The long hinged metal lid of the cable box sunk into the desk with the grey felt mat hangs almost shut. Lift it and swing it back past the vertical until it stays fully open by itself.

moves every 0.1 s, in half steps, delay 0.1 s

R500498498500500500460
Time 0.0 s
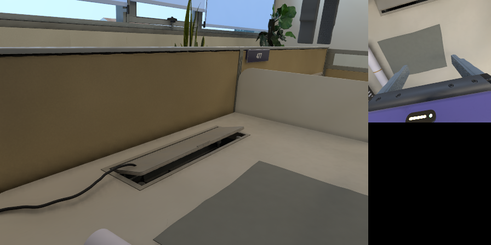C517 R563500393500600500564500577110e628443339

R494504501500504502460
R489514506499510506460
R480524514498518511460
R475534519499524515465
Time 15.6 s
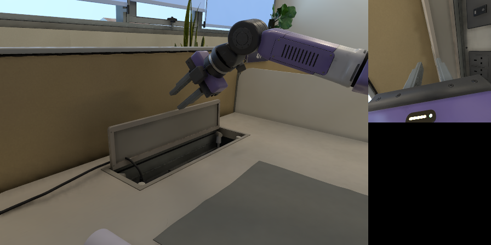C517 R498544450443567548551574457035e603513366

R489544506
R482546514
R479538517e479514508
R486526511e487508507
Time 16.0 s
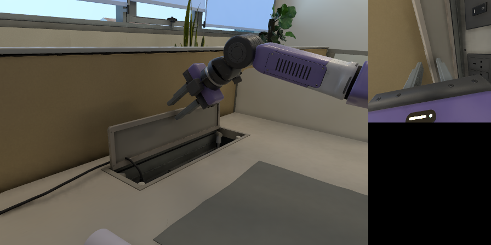C517 R496553452443567547551574457035e599518365

R519514482e516510478
R550506455e544514448
R566510446e553514432
R561520449e546514433
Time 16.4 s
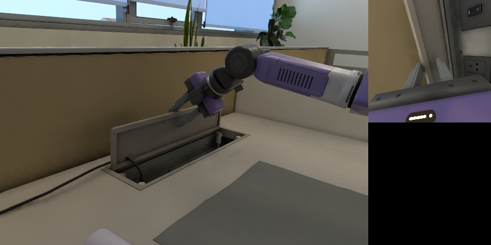C517 R499557449443567548551575457036e602520361

R531508471e524504467
R498486498e501492506
R475472519e484484534
R462472532e473482548
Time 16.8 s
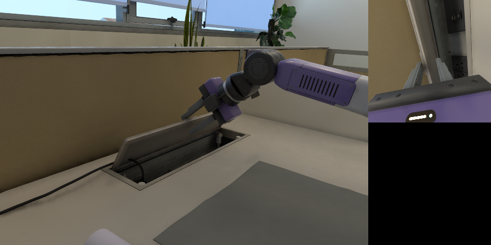C517 R506558443443567548551575457035e608522353

R449476541e463484557
R442482547e453486559
R442494547e449492551
R449506541e453498540
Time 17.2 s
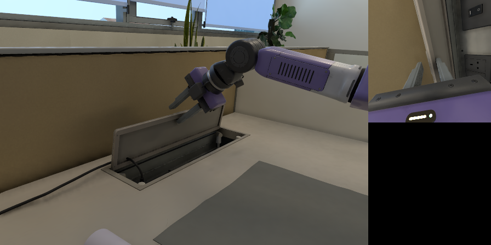C517 R496554452443567547552574457036e600518365

R468506523e472500522
hold
R498496500
hold
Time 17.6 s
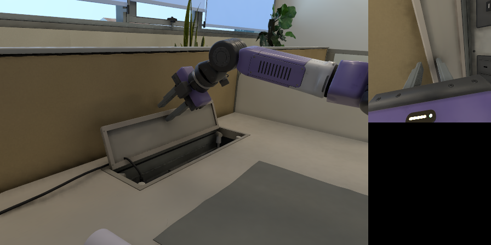C517 R489555457443567547552574457036e593517371

R502494498
R517478484
R534458468
R545444460e549482471
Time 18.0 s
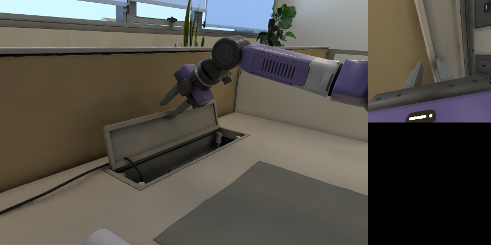C517 R492553455443568547552574457037e595517370

R547434460e551476471
R533464473e534486479
R510488490
hold
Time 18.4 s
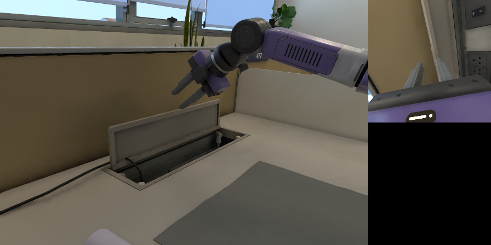C517 R499543449443567548551574457035e604513365

hold
R496522503
R489546508
R478548513
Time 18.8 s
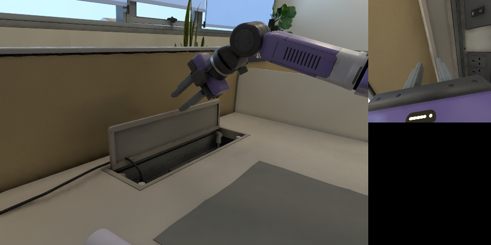C517 R498547450443567547551574457035e603514365

R473538520e474514513
R465524528e468502525
R462510532e463498530
R473502520e476498521
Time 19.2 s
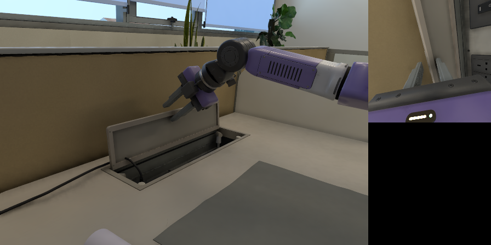C517 R492554455443567547551574457035e597518368

R489498506
hold
R498496500
R502494498
R515476485
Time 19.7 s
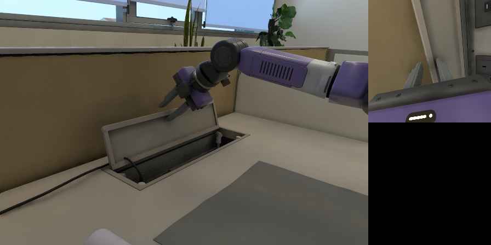C517 R490555457443567547552574457036e594517371

R533456471
R547444462e549482470
R547434460e551476469
R531462471e533484481
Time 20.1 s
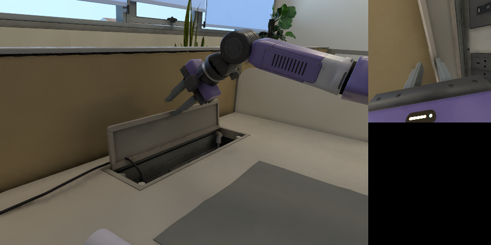C517 R496547452443567548551574457035e601515366

R510486490e511494494
Re502498500
hold
R497498496
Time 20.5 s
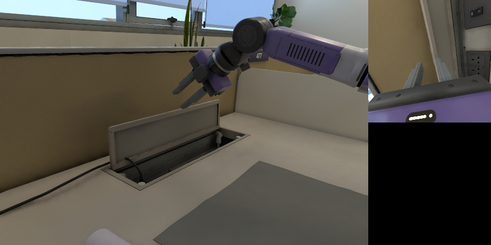C517 R500543448443567548551574457035e605513364

R484500481
R466506464
R453512450e483526497
R446518446e479528498
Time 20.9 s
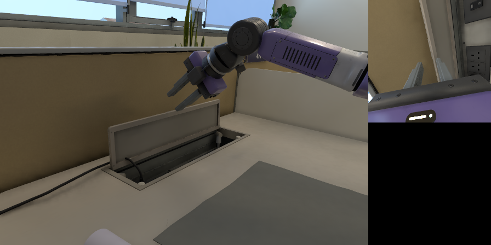C517 R495544443443567548551574457035e603515364

R442522447e471534500
R443526450e467538501
R448526464e468532503
R459520478e473522506
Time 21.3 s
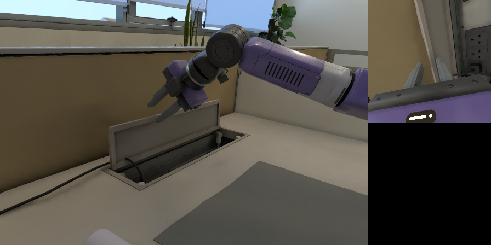C517 R483550432443567548551574457035e597523364

R477510488
hold
hold
hold
R475508519
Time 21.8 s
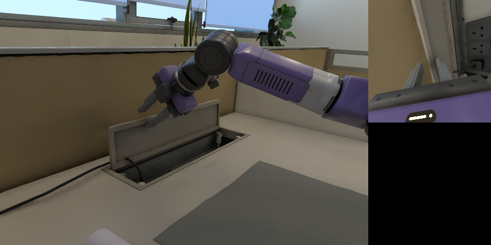C517 R478552430443567548551574457035e593526364

R453518538
R456516534e461498528
R473510520
R488504511
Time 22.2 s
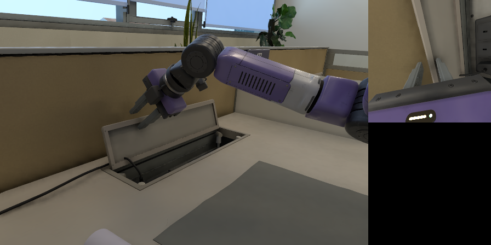C517 R471555436443567547551574457036e586526369

hold
hold
hold
hold
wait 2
